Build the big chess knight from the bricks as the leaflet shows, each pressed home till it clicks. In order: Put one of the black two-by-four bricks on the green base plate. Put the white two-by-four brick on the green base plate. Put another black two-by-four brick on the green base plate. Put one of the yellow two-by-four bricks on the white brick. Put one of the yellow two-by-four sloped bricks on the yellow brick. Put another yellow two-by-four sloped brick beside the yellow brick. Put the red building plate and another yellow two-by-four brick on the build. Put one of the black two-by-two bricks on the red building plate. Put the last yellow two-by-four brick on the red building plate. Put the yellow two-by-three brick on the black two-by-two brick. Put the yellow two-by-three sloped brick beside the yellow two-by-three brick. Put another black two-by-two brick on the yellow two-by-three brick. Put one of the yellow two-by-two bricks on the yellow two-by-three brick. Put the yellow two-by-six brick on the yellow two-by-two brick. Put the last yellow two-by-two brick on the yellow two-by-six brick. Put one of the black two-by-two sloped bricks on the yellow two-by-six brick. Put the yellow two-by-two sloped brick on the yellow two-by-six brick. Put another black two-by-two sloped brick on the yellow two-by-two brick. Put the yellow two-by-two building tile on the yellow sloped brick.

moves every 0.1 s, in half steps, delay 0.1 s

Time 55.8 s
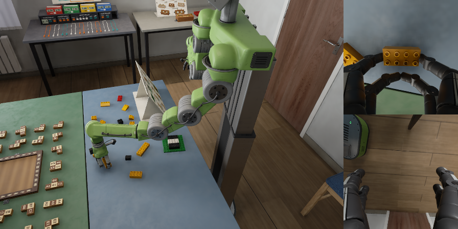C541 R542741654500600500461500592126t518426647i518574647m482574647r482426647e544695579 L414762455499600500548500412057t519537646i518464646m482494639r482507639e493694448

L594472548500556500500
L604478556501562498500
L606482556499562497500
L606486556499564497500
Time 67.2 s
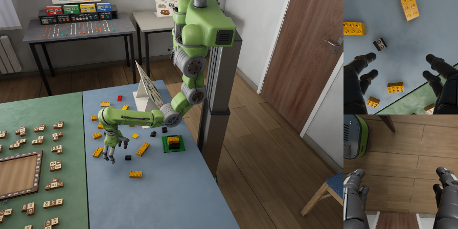C541 R517741698500600500461500592126t518426647i518574647m482574647r482426647e519695623 L430746460501600499442500419091t518554647i518446647m482446647r482553647e501701482

L459512590502592501500
L459512590502594501500
L459512590502592501500
L461514590502592501500
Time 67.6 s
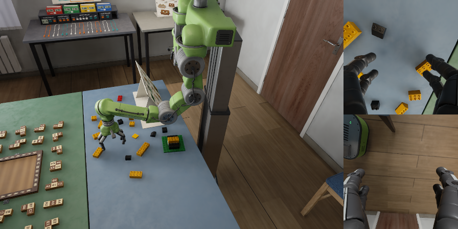C541 R517741698500600500461500592126t518426647i518574647m482574647r482426647e519695623 L422748479501600499404501473092t518554647i518446647m482446647r482553647e496699486

L459512590503592503500
L459512590503592503500
L460512588501592503500
L460514588502592501500
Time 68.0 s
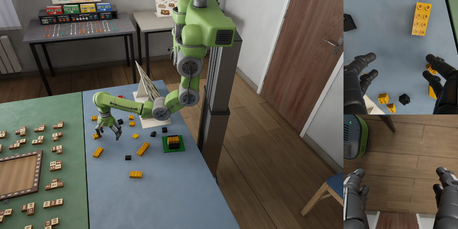C541 R517741698500600500461500592126t518426647i518574647m482574647r482426647e519695623 L413751499501600500408501538092t518554647i518446647m482446647r482553647e488696491

L459514590502592501500
L459514590501592503500
L460514588501592503500
L462514582503588503500
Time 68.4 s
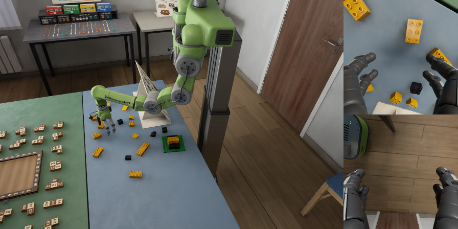C541 R517741698500600500461500592126t518426647i518574647m482574647r482426647e519695623 L405755518501600499451501587092t518554647i518446647m482446647r482553647e478691500

L464514576504580501500
L472514558502562501500
L480512540501544503500
L492508518501522503500
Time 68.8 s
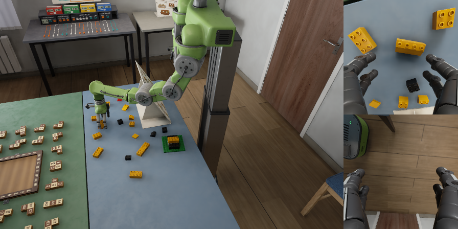C541 R517741698500600500461500592126t518426647i518574647m482574647r482426647e519695622 L398758532501600499502501600092t518554647i518446647m482446647r482553647e469685507

hold
hold
L501498496
L501502498t500497500i500503500m500503500r500497500
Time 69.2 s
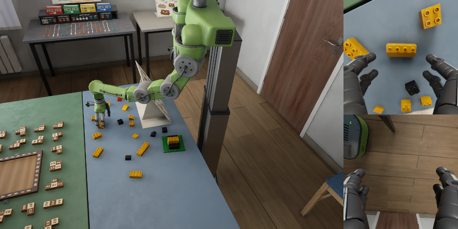C541 R517741698500600500461500592126t518426647i518574647m482574647r482426647e519695622 L397759534500600500508500600092t518554647i518446647m482446647r482553647e469685507

L501518498t500491500i500508500m500508500r500492500
L503534499502498501500t500488500i500512500m500512500r500488500
L503538499t500490500i500512500m500512500r500488500
L501528498t500494500i500511500m500511500r500489500
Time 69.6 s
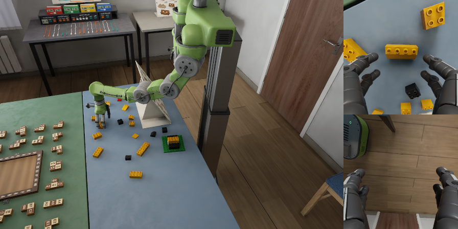C541 R517741698500600500461500592126t518426647i518574647m482574647r482426647e519695623 L397764534500600500507500600074t518544647i518455647m482455647r482545647e468686507

L501514498t500497500i500505500m500505500r500495500
Lt500496500i500504500m500504500r500496500
L503498499t500496500
Lt500491499i500514498m500514498r500486498
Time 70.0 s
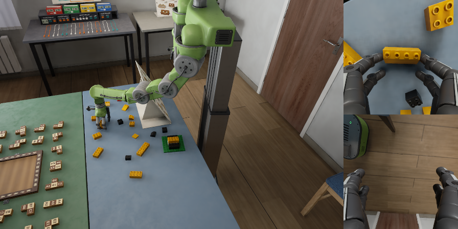C541 R517741698500600500461500592126t518426647i518574647m482574647r482426647e519695622 L397767534500600500507500600062t518540647i518462647m482462647r482538647e467686507

Lt500483496i500528493m500527493r500473493
Lt500480495i500532491m500529491r500471491
Lt500486497i500522495m500512497r500488497
Lt500491499i500516498m500494503r500506503
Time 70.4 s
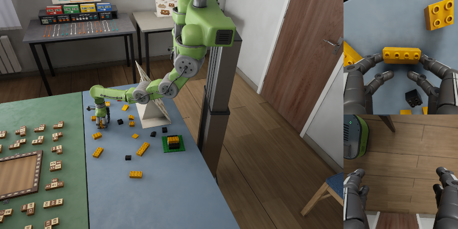C541 R517741698500600500461500592126t518426647i518574647m482574647r482426647e519695622 L397767534500600500507500600058t518538646i518464646m482488640r482512640e468686507

Lt500494500i500511499m500485506r500515506
L503496499t500496500i500508499m500485504r500515504
Lt500497500i500505499m500488502r500512502
Lt500498500i500503500m500491501r500509501
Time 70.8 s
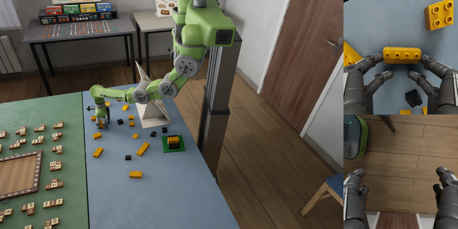C541 R517741698500600500461500592126t518426647i518574647m482574647r482426647e519695622 L397767534500600500507500600060t518539647i518464647m482475645r482525645e468686507

Lt500499500i500502500m500493501r500507501
Li500502500m500495501r500505501
L503492499t500493499i500510498m500505499r500495499
L503482499t500483497i500523495m500519495r500481495
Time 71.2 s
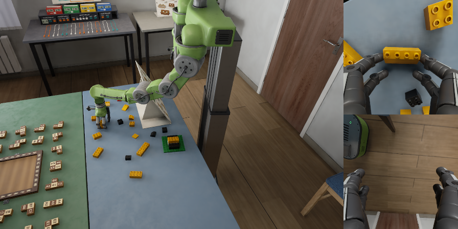C541 R517741698500600500461500592126t518426647i518574647m482574647r482426647e519695622 L397767534500600500507500600061t518540647i518463647m482467646r482533646e468686507

L503460499t500474494i500536489m500532489r500468489
L503436497t500474493i500537488m500527490r500473490
L503436497t500469491i500541485m500521491r500479491
L503464497i500541485m500509497r500491497
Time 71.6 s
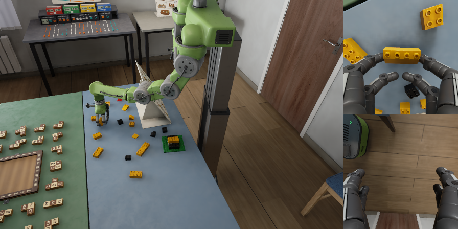C541 R517741698500600500461500592126t518426647i518574647m482574647r482426647e519695623 L397757534499600501507499600057t518538646i518465646m482494638r482506638e470685507

Li500542485m500508498r500492498
hold
hold
hold
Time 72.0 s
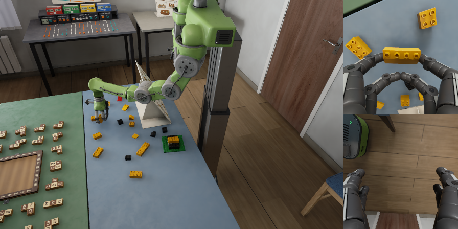C541 R517741698500600500461500592126t518426647i518574647m482574647r482426647e519695623 L397755534500600500507500600057t518537646i518464646m482494639r482506639e470685507

B500500501
B498502508
B494507523
B489511540
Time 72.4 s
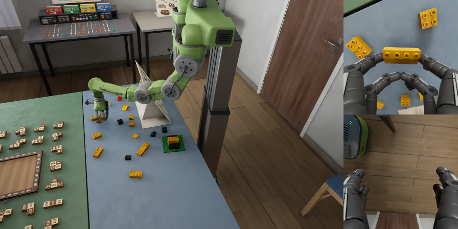C541 R515741697500600500459500591126t518426647i518574647m482574647r482426647e518695621 L398755532500600500505500600057t518537646i518464646m482494640r482506640e471685504

L504498493 B485515554
B481518564
B479520570
B479520573
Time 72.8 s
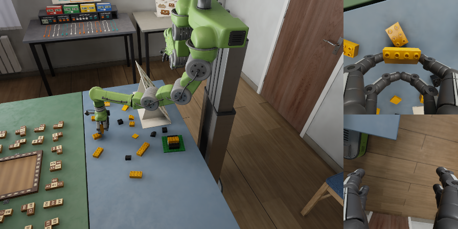C541 R496741684500600500445500584126t518426647i518574647m482574647r482426647e512695609 L407755502500600500489500599057t518537646i518464646m482494640r482506640e486685485

B480519570
B482517563
B486514551
B490511538
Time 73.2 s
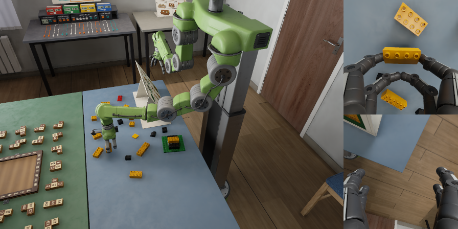C541 R478741666500600500430500572126t518426647i518574647m482574647r482426647e507695596 L425755470500600501470499595057t518537646i518464646m482494640r482506640e504685469

B494506522
hold
hold
hold
